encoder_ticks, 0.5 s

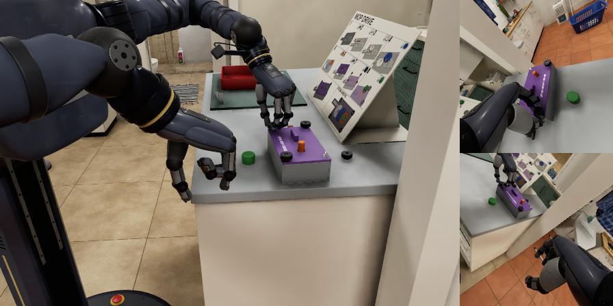R joints 100 54 -96 127 77 -56 32, 452 -107 1006, 0 0 -100, 69 72 0, 27, tips 15 17 124, 15 75 125, 6 43 74, -10 41 66, -21 39 59. L joints 102 83 -109 127 76 -48 19, 446 282 951, 0 0 -100, -86 51 0, 14, tips 15 -33 124, 24 -62 125, 5 -62 125, -10 -40 58, -21 -40 53. Torso joints 674. Base. Camera 655 -510 1286, -34 83 -45, 93 35 -4
3187,2665,956,3490,2927,1415,2413,27,15,17,124,15,75,125,6,43,74,-10,41,66,-21,39,59,3212,2991,810,3499,2912,1499,2265,14,15,-33,124,24,-62,125,5,-62,125,-10,-40,58,-21,-40,53,674,0,0,2048

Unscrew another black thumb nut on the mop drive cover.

3186,2666,956,3490,2926,1416,2412,27,15,18,124,15,75,125,6,43,73,-10,41,66,-21,38,59,3199,2845,811,3596,2610,1126,3095,0,18,-50,118,22,-52,122,6,-53,122,-10,-41,57,-21,-41,51,674,0,0,2048
